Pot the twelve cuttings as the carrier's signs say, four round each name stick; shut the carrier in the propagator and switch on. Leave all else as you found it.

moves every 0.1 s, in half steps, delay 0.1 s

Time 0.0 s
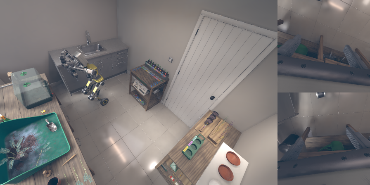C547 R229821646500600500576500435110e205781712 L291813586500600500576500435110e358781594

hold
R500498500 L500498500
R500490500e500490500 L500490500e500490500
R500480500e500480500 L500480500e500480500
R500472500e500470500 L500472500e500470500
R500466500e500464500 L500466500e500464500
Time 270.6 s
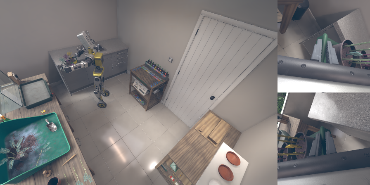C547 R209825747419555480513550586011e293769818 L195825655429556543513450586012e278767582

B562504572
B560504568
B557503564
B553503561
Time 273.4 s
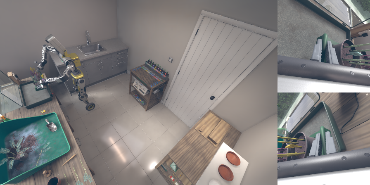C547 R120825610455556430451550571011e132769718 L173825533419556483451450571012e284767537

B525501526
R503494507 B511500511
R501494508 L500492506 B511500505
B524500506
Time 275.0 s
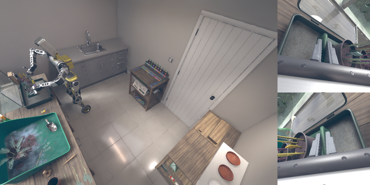C547 R107825576463555426444550566011e105769680 L167825505421556475444450566012e278767519

R504514500 L504514500
R506530500 L506530500
R508542499 L508542499
R511548500 L510548498
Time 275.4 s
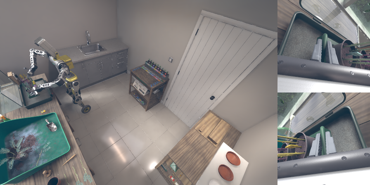C547 R108830576463555426444550566011e105770679 L168830505421556475444450566012e278770519

R509548501 L509548501
R507540502 L507540502
R507530502 L506530500
R504520500 L504520500
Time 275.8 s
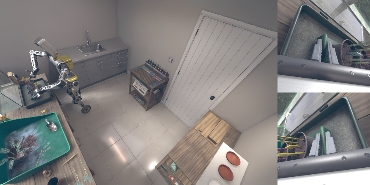C547 R109840575462555426444550566011e104775675 L170840505421556475444450566012e278778519

R503516501 L503516501
R501510502 L500510500
R501508502 L500508500
R501504502 L501506502
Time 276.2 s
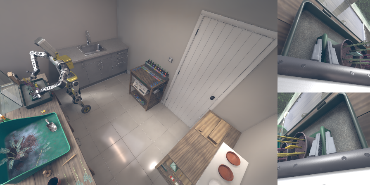C547 R110843575462555425444550566011e104778674 L170843505421556475444450566012e278781519

hold
hold
R500498500 L500498500
hold
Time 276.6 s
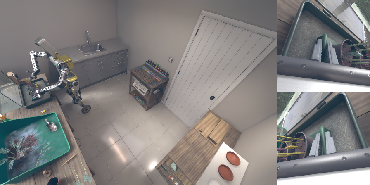C547 R110843575462555425444550566011e104778674 L170843505421556475444450566012e278781519

hold
hold
hold
hold
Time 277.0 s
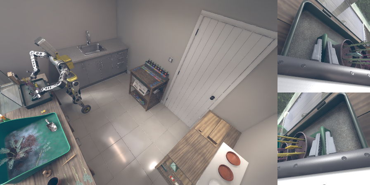C547 R110843575462555426444550566011e104778674 L170843505421556475444450566012e278781519

hold
hold
R500500500500500500519 L500500500500500500519
R501504502 L501504502
R501506502 L503510501
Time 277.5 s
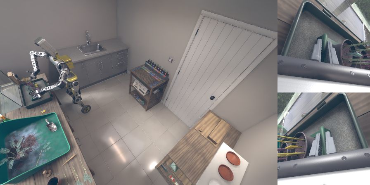C547 R110843575462555425444550566023e104778674 L170843505421556475444450566026e278781519

R501506502
hold
hold
R501498502 L501498502
